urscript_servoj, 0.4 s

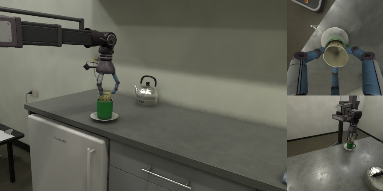R joints -58 117 117 0 -90 -24, 409 571 146, 0 0 -100, 13 99 0, 59, tips 0 -37 146, 33 19 147, -33 19 147. Torso joints 812. Camera 754 -392 387, -15 96 -24, 98 17 7
servoj([-1.0100, 0.117, 0.117, 0.0002, -1.5709, -0.4273])
rq_move(149)
set_thumb([0.000, -0.037, 0.146])
set_index([0.033, 0.019, 0.147])
set_middle([-0.033, 0.019, 0.147])
set_torso([0.812])

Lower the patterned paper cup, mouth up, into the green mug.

rq_move(176)
set_thumb([0.000, -0.034, 0.145])
set_index([0.029, 0.017, 0.146])
set_middle([-0.030, 0.017, 0.146])
set_torso([0.782])
